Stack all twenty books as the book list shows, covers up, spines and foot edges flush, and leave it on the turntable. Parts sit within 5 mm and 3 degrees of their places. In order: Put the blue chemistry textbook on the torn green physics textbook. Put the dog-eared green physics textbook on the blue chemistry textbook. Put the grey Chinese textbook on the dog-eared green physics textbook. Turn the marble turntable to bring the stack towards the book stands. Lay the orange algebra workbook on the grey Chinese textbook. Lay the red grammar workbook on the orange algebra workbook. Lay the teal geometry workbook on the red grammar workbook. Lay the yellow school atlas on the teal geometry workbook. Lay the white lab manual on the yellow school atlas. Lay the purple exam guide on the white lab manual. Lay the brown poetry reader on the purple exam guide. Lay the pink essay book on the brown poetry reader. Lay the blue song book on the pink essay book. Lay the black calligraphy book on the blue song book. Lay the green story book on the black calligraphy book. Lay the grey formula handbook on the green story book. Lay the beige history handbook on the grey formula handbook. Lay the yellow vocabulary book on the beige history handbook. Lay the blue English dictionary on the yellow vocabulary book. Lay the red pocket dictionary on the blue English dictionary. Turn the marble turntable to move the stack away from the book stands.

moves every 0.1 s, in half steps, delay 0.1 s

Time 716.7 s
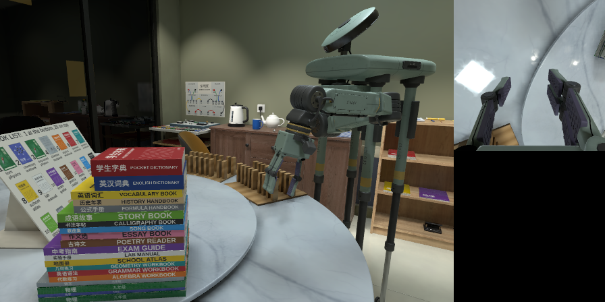C513 R539565434475596493407474473062e630516486

R508494498
hold
hold
hold
R500502500
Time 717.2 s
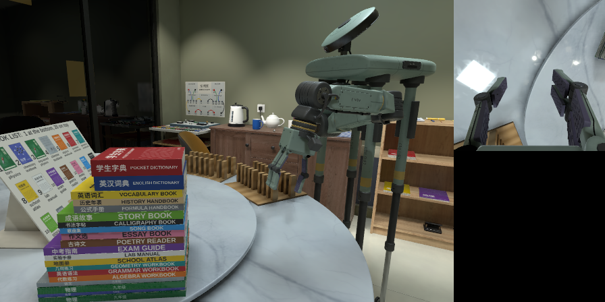C513 R541564434475597493407474473070e632515487

hold
hold
hold
hold
hold
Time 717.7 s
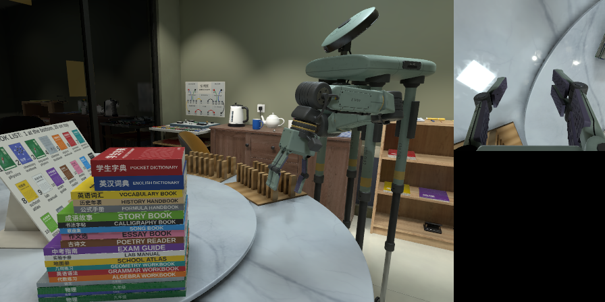C513 R541564434475597493407474473070e632515487

hold
hold
hold
hold
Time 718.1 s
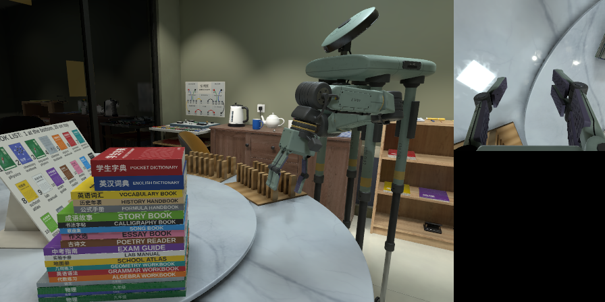C513 R541564434475597493407474473070e632515487

done
